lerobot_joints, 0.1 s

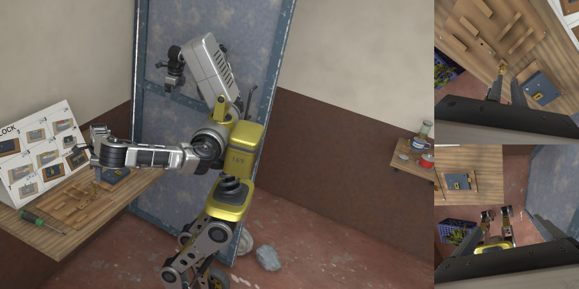R joints 133 52 -97 121 -53 99 -109, 304 -181 1152, 0 0 -100, 0 -100 0, 110. L joints 104 40 -116 99 -82 72 -105, 457 186 925, 0 0 -100, 33 -94 0, 19. Torso joints 414. Base. Camera -237 1425 2005, 16 -83 -53, -95 -27 14
{"right_j1.pos": 133.3, "right_j2.pos": 51.6, "right_j3.pos": -97.0, "right_j4.pos": 121.4, "right_j5.pos": -53.0, "right_j6.pos": 99.0, "right_j7.pos": -108.8, "right_grip.pos": 100, "left_j1.pos": 104.3, "left_j2.pos": 40.2, "left_j3.pos": -115.8, "left_j4.pos": 99.4, "left_j5.pos": -81.6, "left_j6.pos": 72.2, "left_j7.pos": -105.4, "left_grip.pos": 17, "t1.pos": 414.3, "forward.pos": 0.0, "left.pos": 0.0, "turn_left.pos": 0.0}

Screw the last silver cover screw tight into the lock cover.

{"right_j1.pos": 133.5, "right_j2.pos": 51.5, "right_j3.pos": -96.9, "right_j4.pos": 121.1, "right_j5.pos": -52.7, "right_j6.pos": 99.3, "right_j7.pos": -108.8, "right_grip.pos": 100, "left_j1.pos": 106.4, "left_j2.pos": 42.8, "left_j3.pos": -118.9, "left_j4.pos": 98.0, "left_j5.pos": -80.1, "left_j6.pos": 71.3, "left_j7.pos": -89.7, "left_grip.pos": 17, "t1.pos": 412.1, "forward.pos": 0.0, "left.pos": 0.0, "turn_left.pos": 0.0}
